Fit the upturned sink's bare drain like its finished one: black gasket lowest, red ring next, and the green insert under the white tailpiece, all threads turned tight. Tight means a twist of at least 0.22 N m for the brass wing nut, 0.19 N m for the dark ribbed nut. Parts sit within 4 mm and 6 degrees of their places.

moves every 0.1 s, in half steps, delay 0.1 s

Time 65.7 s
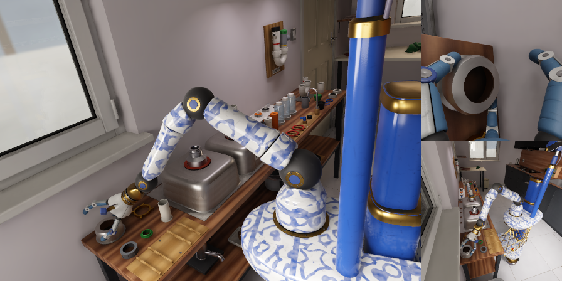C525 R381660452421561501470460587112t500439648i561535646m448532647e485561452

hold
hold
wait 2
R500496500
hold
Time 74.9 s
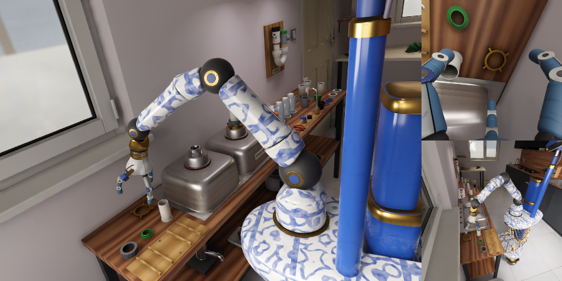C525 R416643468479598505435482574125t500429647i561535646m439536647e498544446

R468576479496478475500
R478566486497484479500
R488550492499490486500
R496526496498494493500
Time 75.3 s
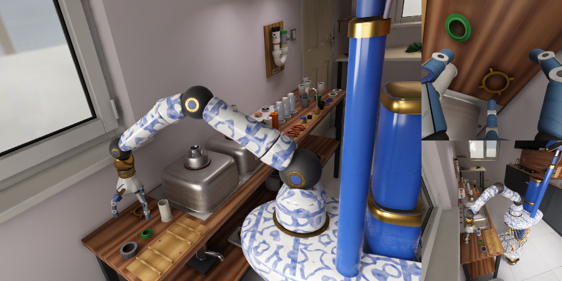C525 R409660464498600500422498562125t500429647i561535646m439536647e482563448

hold
hold
hold
R504516504
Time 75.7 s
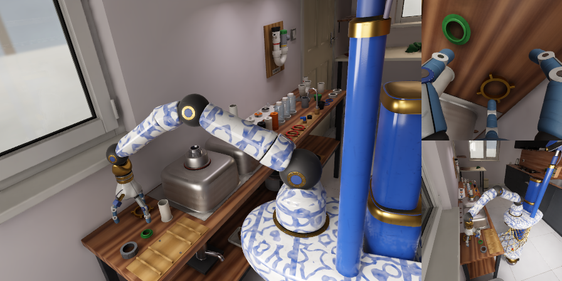C525 R409662463500600500421500561125t500429647i561535646m439536647e481565449

R509532505
R507538504
R504532501
R510520495
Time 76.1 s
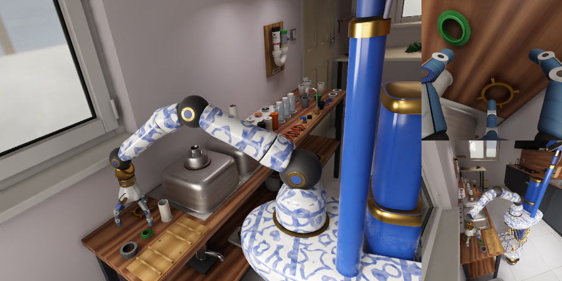C525 R410667464500600500421501561125t500429647i561535646m439536647e480566449

R519508490
R526500488
R528498487
R523498489m499499500
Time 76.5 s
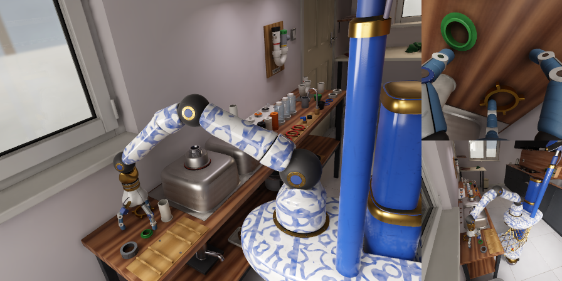C525 R413670462500600500421500561125t500429647i561535646m439536647e481564449

R515496492m499498500
R504484498m498497500
R495474506m498497499
R492478525m500499500e507502514
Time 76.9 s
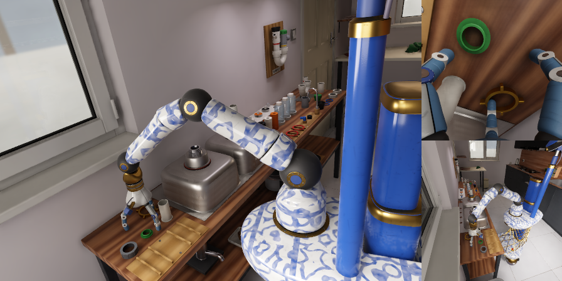C525 R416669461500600500421500561125t500429647i561535646m438535647e483561448

R494492543m501502500e503514524
R495500557e502520528
R492500560
R493500550
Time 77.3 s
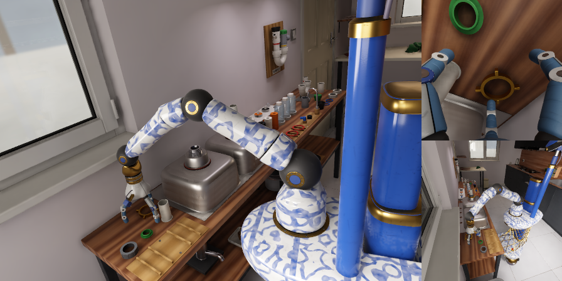C525 R415666469500600500421500561125t500429647i561535646m438535647e484563452

R496502534
R498510517
R500518506
R500520500
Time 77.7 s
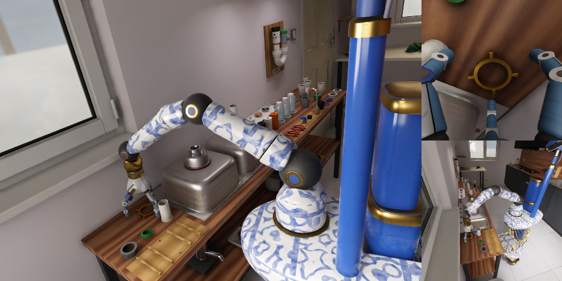C525 R414667476500600499421501561125t500429647i561535646m438535647e483567456

R500514500
R500506500
hold
hold
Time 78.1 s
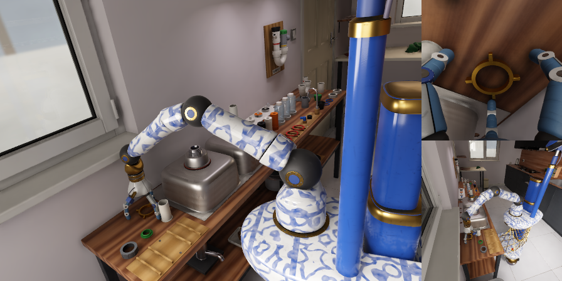C525 R414670477500600500421500561125t500429647i561535646m438535647e482569456

hold
R501498501500504500500
R500498503500508500500
R500500503500508500500
R500500503500508500500
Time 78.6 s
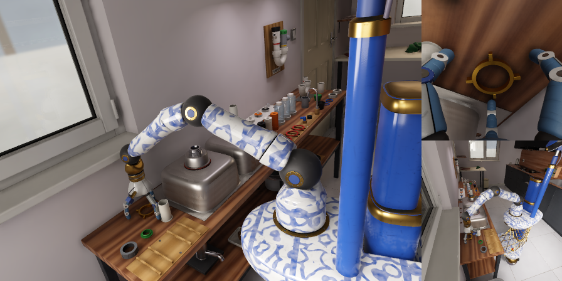C525 R414670477500600500423500563125t500429647i561535646m438535647e483568456

R500500503500510500500
R499500504500510500500
R500500503500508500500
R500498503500508500500
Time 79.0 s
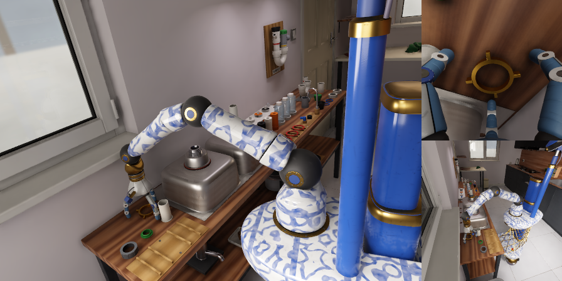C525 R414670477500600500427500568125t500429647i561535646m438535647e482569456

R500498503500510500500
R500500503500510500500
R500500503500508500500
R500500503500506500500
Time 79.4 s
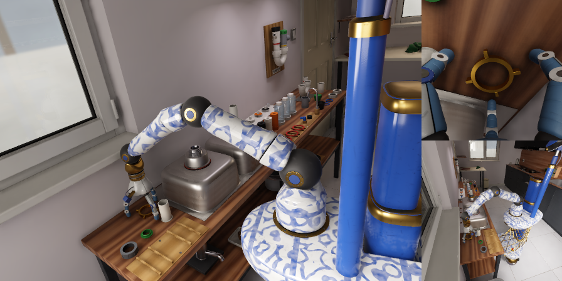C525 R414670478500600500432500573125t500429647i561535646m439536647e482569456

R500500503500504500500m497500500
Rm496500500
Rm494500499
Rm492500498
Rt500503499i497498500m500499499
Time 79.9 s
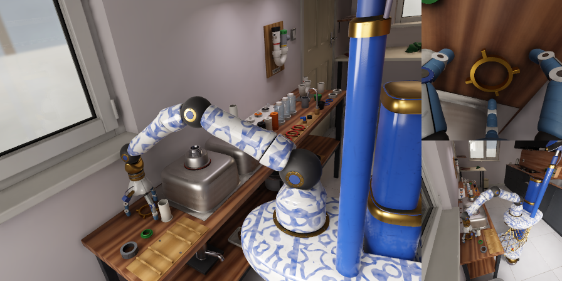C525 R414670478500600500434500575124t500429647i561535646m440535647e482569456

Rt500509499i492496500m505496499
Rt500512500i489494500m509494500
Rt500510500i489494500m510494500
Rt500506500i489494500m511494500
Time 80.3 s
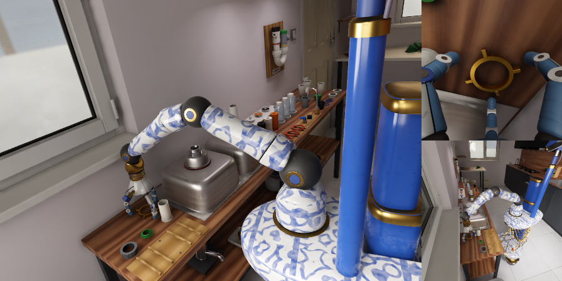C525 R414670479500600500434500575105t500440646i552530646m446531647e482569456

Rt500504500i489494500m510494500
Rt500505500i489494500m511494500
Rt500507500i489494500m511494500
Rt500508500i490494500m510494500
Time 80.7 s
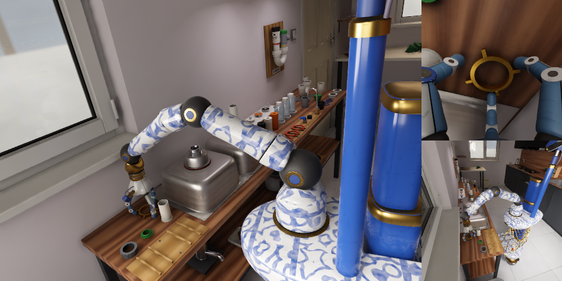C525 R414670478500600500434500575081t500446646i539523646m459524647e482569456

Rt500509500i496497500m505497500
Rt500511500i501500500m501500500
Rt500511500m500501500
Rt500500499i495498499m505497499
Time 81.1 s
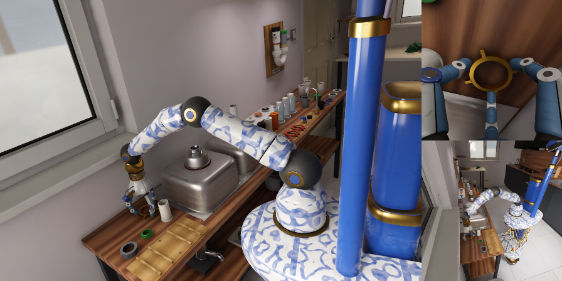C525 R414670478500600500434500575067t500458646i536520647m463521647e482569456

Rt500501499i487493497m511493497
Rt500506498i483490495m517490495
Ri485493496m516492496
Rt500509499m515494497
hold
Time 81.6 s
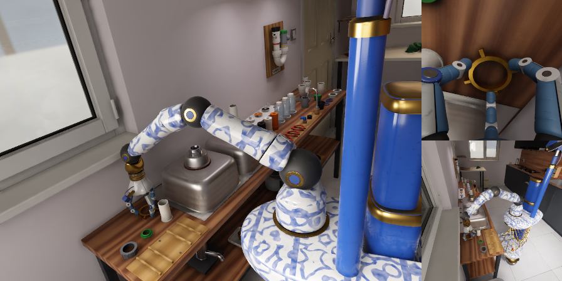C525 R414670478500600500434500575064t500458646i534518646m465519646e482569456

R500496500
R500480500
R500462500501496501500
R503442500501484501500
R506430502500472500500
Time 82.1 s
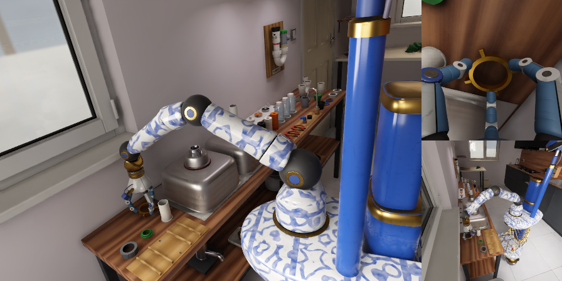C525 R414666478500600500433500574064t500458646i534518646m465519646e483567455

R513422506499464499500
R518418510500462500500
R526418513500460500500
R534422516500460500500
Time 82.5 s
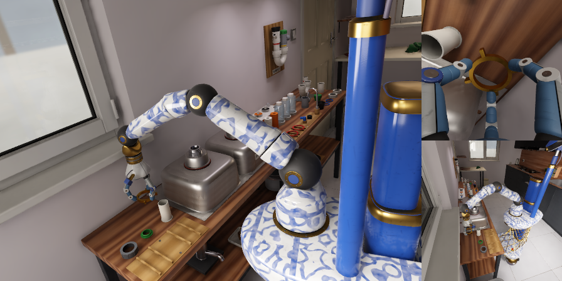C525 R416651480499600500418500557064t500458646i533518646m465519646e489559455

R538426520500460500500
R544430526501460499500
R550434528501462499500
R554440529499462499500
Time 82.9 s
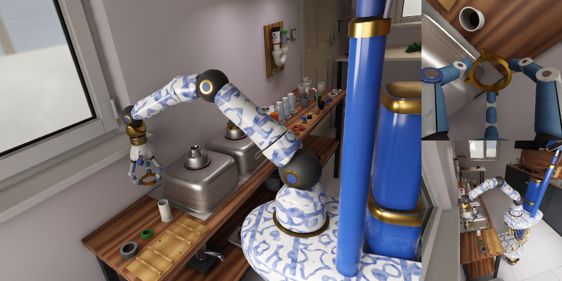C525 R425633485499600501404499527064t500458646i533518646m465519646e500548456

R560446532499460499500
R562450533500460500500
R565454536500460500500e556472509
R567458535500460500500
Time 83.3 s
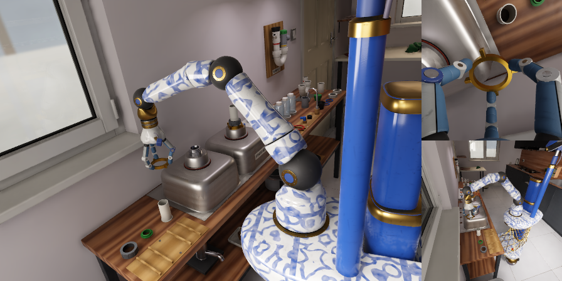C525 R438622491499600500400499498064t500458646i533518646m465519646e512541458

R569464537500462500500t500508498m514492496
R570468538501462499500
R572474539501460499500
R572480539499460499500
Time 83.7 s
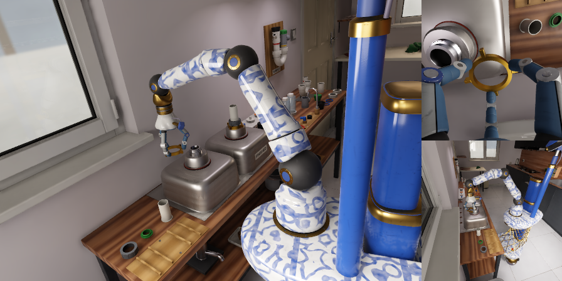C525 R450616498499600500404499474064t500458646i533518646m465519646e520537458

R570488538499462499500
R563502534501466499500
R545514524501472499500
R526522515500480500500
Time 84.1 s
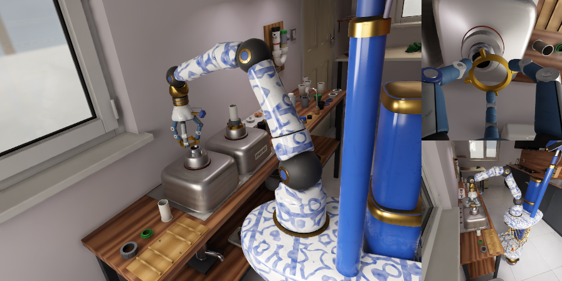C525 R465614506500600500414500448064t500458646i533518646m465519646e528534458

R510518506500490500500
hold
hold
hold
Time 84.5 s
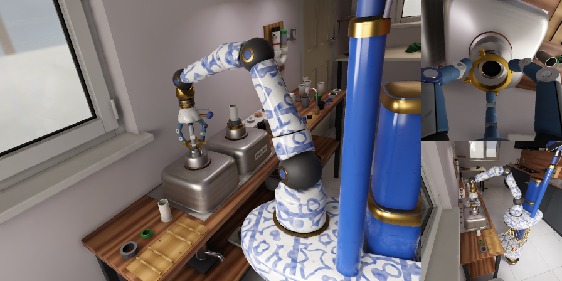C525 R468617508500600500420500440064t500458646i533518646m465519646e530534459

R500510500
R499520499
R499524499
R499522499
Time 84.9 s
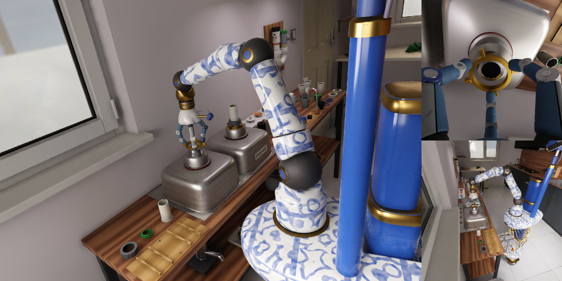C525 R468619508500600500420500441064t500458646i533518646m465519646e530535460

R500518500
R500516500i487494497m515494496
R500510500
hold
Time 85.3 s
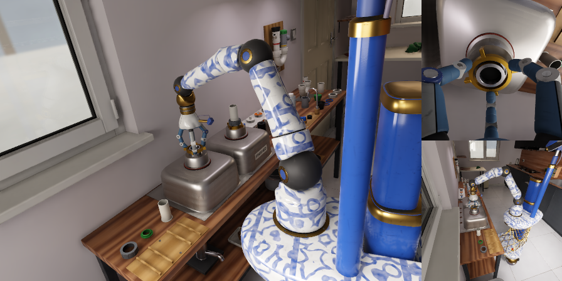C525 R468623508500600500420500441064t500458646i533518646m465519646e529535461

hold
R500500500500524500500
R500500500500546500500
R500500500500558500500
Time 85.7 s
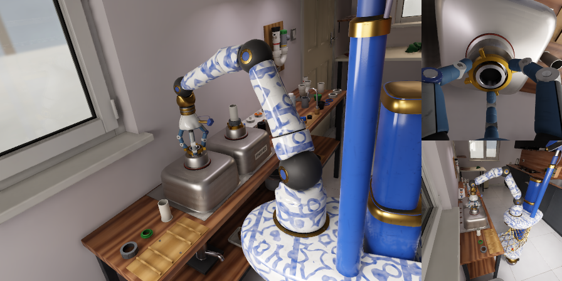C525 R468624508500600500413500450064t500458646i534518646m465520646e528535460

R500500500500554500500
R500500500500534500500
R500500500500514500500i485494497m514492497
hold
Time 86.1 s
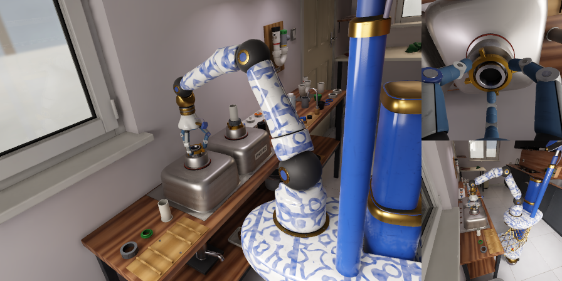C525 R468624508500600500403500478064t500458646i534518646m465520646e527535459

hold
R501500499t500506499i489496497m511494497
R503500497t500502499i496498499m504498499
R505502497t500499500i501500500m500501500
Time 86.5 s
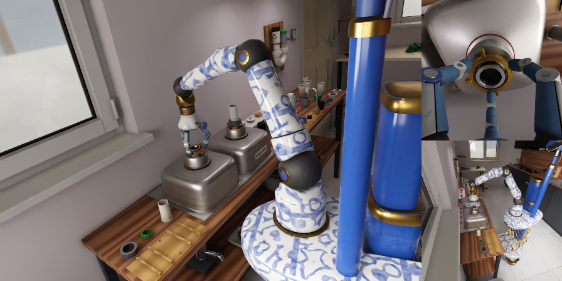C525 R468624508500600500402500479064t500458646i533518646m464520646e527535459

R508502494t500498500i502500500m500501500
R509502492t500498500i502500500m500501500
R511502491t500497500i503501500m500499500
R511504491t500494500i506504500m498501500
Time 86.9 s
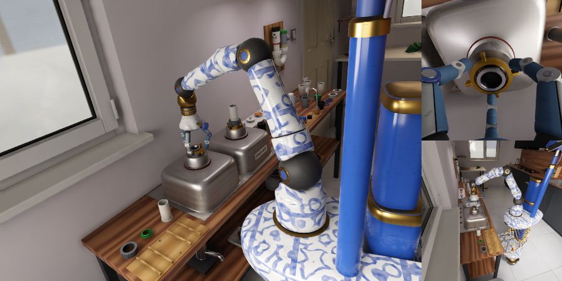C525 R470624507500600500402500479073t500456646i536519646m458524647e528534457

R509504492t500489501i511508500m494503500
R507502495t500488501i512508501m493504500
Rt500493500i509506500m494503499
hold
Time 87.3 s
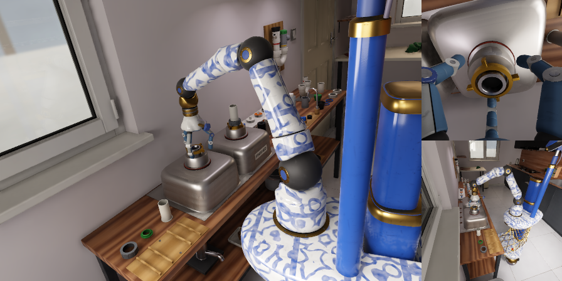C525 R471624506500600500402500479097t500443646i548527647m450529647e529533457

Rm500499500
R501500501
R507500507m502499501
R518500513
R529500515t500500501m501500500
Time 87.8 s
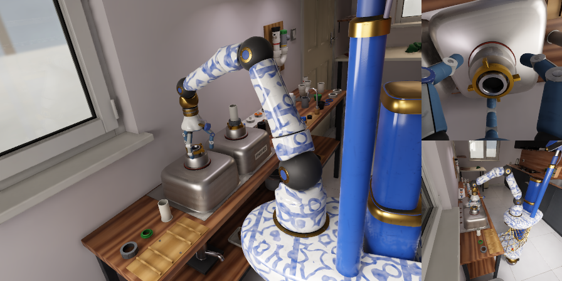C525 R472625506500600500402500479098t500443646i550528647m450528647e529533457

R538498512
R548498503
R555500492
R556500472
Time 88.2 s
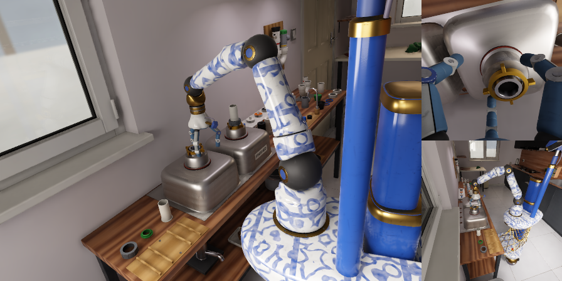C525 R479624509500600500402500479098t500443647i550528647m451528647e533532455

R549500453500500500500
R533500438
R513500431m502498500
R486500431
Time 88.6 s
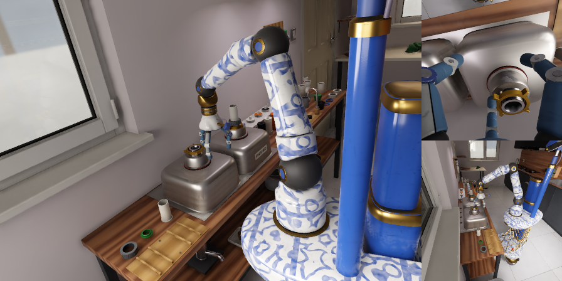C525 R489625500499600501402500479099t500443647i550528647m449530646e538527445

R465500437m503499500
R446500452m504499500
R433500473
R429500499e476518545
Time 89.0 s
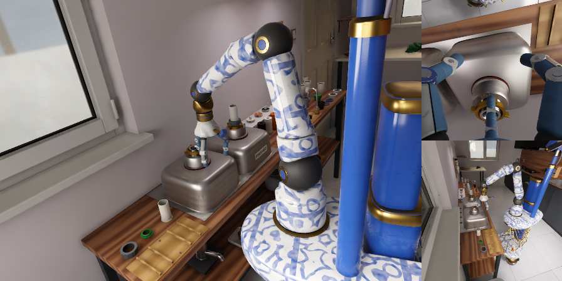C525 R483625488500600501402500479098t500443647i550528647m450527646e537525439

R433502521m502502501
R445502545
R461502559m499504501
R484502569
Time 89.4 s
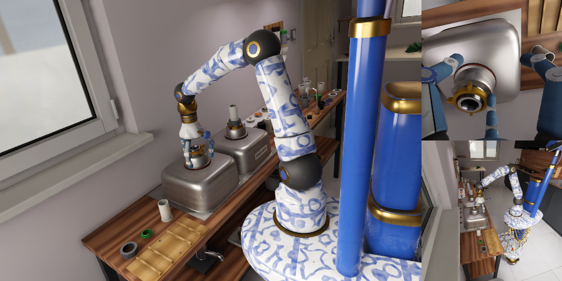C525 R470625491500600500402500479095t500443647i550528647m454526647e531529449

R507500570m496503500
R531500565m496501499
R550500552m496500499
R564500530m496499499
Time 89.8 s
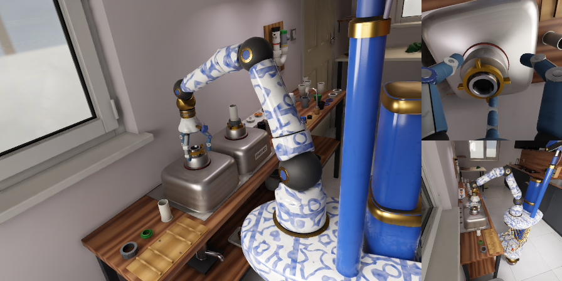C525 R470625505500600500402500479097t500443647i550528647m453531647e529534457

R571500507
R570500481m498497500
R560500462
R542500444m501496500
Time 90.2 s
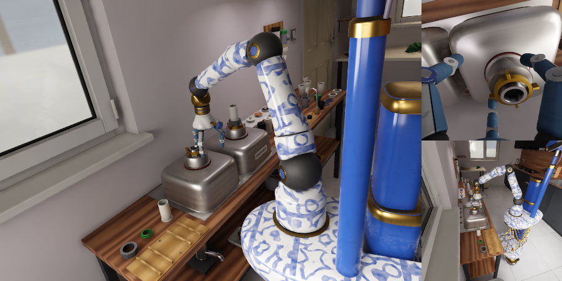C525 R484625507500600500402500479100t500443647i550528647m448531646e536530453

R521500433
R497500431m503497500
R474500432m504498500
R454500446m505499500
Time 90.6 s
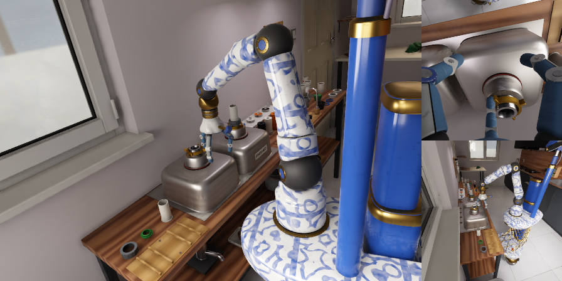C525 R489625494500600501402500479100t500443647i550528647m447528646e539526442

R438500464
R430500489m504501501
R430500510m503502501
R440502535m502503501
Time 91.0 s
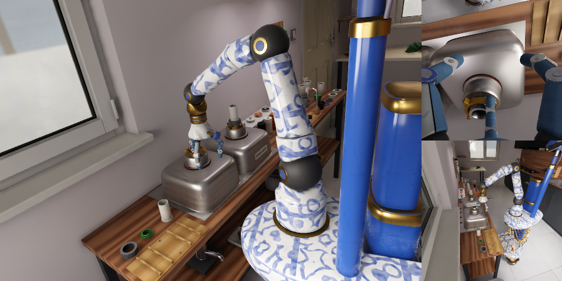C525 R476625487500600500402500479096t500443647i550528647m452525647e533527445

R452502554m500504500
R474502565
R496502571m497503500e495524549
R523500568m496502500
